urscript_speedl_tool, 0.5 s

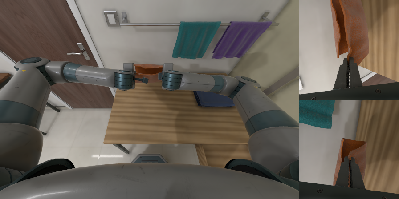R 91 428 513, 1 55 83, 0 83 -55, 4. L -102 429 514, 1 56 83, 0 83 -56, 3. Base. Head 0 54. Camera 1482, 0 82 58, 100 0 0

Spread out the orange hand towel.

speedl(in_tool([0.000, 0.048, -0.066, -0.61, 0.00, 0.00]), a=5) # right
rq_move(255) # right
speedl(in_tool([-0.001, 0.047, -0.066, -0.61, 0.00, 0.01]), a=5) # left
rq_move(245) # left
set_base([0.000, 0.000, 0.000])
set_head([0.00, 0.00])
